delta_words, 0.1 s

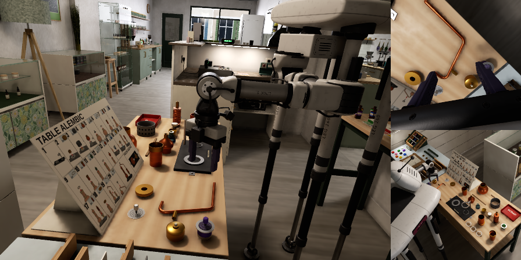R 44 345 660, 0 100 0, 76 0 -65, 70. Base. Camera 511, 2 35 94, 100 -6 0

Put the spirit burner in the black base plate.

R left 26 down 28 near 46 ccw 2 B500500500
